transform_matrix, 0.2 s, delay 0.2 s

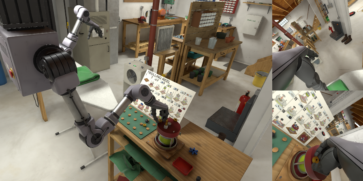R 478 -420 161, -4 -33 -94, 97 -25 5, 21, tips 16 29 124, 22 65 125, 5 64 124, -12 41 57, -27 39 53. L 593 425 416, 0 0 -100, -100 0 0, 96, tips 15 12 123, 26 -105 124, 5 -106 125, -16 -106 122, -40 -102 103. Base. Camera -188 -869 805, 61 61 -51, 73 -68 7
right matrix: 0.247 0.968 -0.038 0.478 0.910 -0.245 -0.335 -0.420 -0.334 0.048 -0.941 0.161; gripper: 0.021; thumb: 0.016 0.029 0.124; index: 0.022 0.065 0.125; middle: 0.005 0.064 0.124; ring: -0.012 0.041 0.057; little: -0.027 0.039 0.053
left matrix: 0.000 -1.000 -0.001 0.593 -1.000 0.000 -0.001 0.425 0.001 0.001 -1.000 0.416; gripper: 0.096; thumb: 0.015 0.012 0.123; index: 0.026 -0.105 0.124; middle: 0.005 -0.106 0.125; ring: -0.016 -0.106 0.122; little: -0.040 -0.102 0.103
base: 0.000 0.000 0.000

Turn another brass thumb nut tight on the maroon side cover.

right matrix: -0.560 0.794 0.237 0.476 0.762 0.606 -0.229 -0.419 -0.325 0.052 -0.944 0.161; thumb: 0.015 0.028 0.123; index: 0.022 0.064 0.125; middle: 0.005 0.064 0.125; ring: -0.011 0.041 0.057
left matrix: 0.000 -1.000 0.000 0.593 -1.000 0.000 0.000 0.424 0.000 0.000 -1.000 0.415
